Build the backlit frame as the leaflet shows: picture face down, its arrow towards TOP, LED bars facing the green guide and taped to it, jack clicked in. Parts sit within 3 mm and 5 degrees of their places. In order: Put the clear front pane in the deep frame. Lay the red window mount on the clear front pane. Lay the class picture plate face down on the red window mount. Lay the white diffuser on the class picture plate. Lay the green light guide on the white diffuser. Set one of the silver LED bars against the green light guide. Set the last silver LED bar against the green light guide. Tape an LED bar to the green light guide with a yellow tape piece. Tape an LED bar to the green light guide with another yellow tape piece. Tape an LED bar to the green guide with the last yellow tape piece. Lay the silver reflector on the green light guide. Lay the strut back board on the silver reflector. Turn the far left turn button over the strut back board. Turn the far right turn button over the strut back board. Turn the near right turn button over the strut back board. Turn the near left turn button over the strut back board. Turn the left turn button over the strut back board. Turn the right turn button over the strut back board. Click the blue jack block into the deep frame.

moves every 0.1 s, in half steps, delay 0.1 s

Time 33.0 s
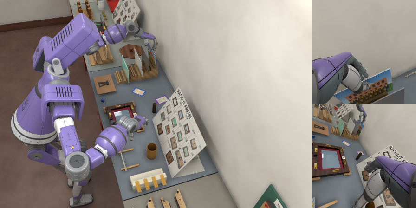C547 R486799482504600508545492589096t515488623i521606624m504606625r487607622e431750397 L505791651524595481407517469009t516467625i522443626m504442625r487442621e405770625

L500502500t499494500i499506500m500505500r500505500
Lt500494500i499505500m500505500r500505500
Lt500495500m500504500r500504500
Lt500498500i500503499m500501500r500504500
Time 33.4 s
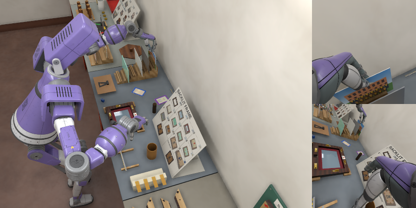C547 R486799482504600508545492589096t515488623i521606624m504606625r487607622e431750397 L505791651524595481407518469000t515462625i521447626m504448626r487447622e405770625

Lt501491496i500507497m500502498r500506500
Lt502483493i499511495m500504497r501503499
Lt503478491i499513495m500505497r501504498
R499494504513500504500t500505501i500495501m500494500r500494500 L500494500t502479492i499512495r501505498
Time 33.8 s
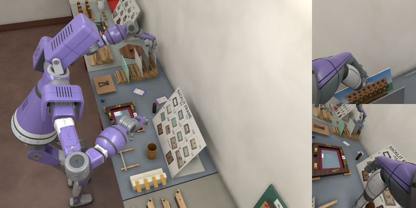C547 R486799482504600508545492589096t515488623i521606624m504606625r487607622e431750397 L505791651524595481407517469000t515461624i521449626m504449625r487449622e405770625

R496486511535500514500t500511501i500489501m500489500r500489500 L498482499t502480492r501504498
R495482515549502523500t500511501i500488501m500488500r500488500 L497464497m501504498
R494478519553502524500t500513500i500488500m500488500r500488500 L497446497r501505498
R492476525555502525500t500512500i500489500m500488500r500488500 L496442488502502488500r501504498
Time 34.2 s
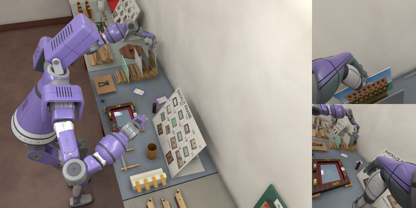C547 R484795487490592539548470582077t515501624i521592626m504593625r488593622e424767399 L504784651524595481407518469000t515461624i522449626m504449624r487450622e406767626

R488478528553502524500t500512500i500489500m500488500r500488500 L494454466505504466500
R487478533555500525500t500513500i500489500m500488500r500488500e479578531 L491462440502510450500
R485478537555500525500t500511500i500489500m500488500r500488500 L487466415495516447500
R484480541553500524500t500510500i500488500m500488500r500488500 L482474403486522453500
